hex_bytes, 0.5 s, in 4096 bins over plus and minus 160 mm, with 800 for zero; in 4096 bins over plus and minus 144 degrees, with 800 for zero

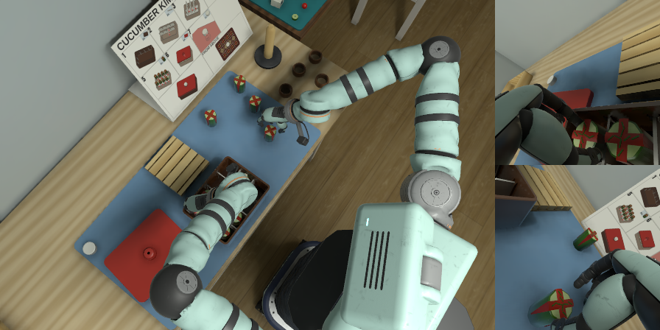R 79 1021 453, 0 100 0, -94 0 34, 29, tips 12 11 104, 12 68 105, 6 37 62. L -123 1027 216, -7 100 -1, 99 7 14, 19, tips 13 -17 104, 13 -60 105, 5 -38 52. Base. Camera 1105, 1 95 31, 100 -1 0

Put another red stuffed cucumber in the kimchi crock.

80080186C800800800B228008428008007B98018008008007F9806816800800800F417F983D8097F17C380D800800800800800800
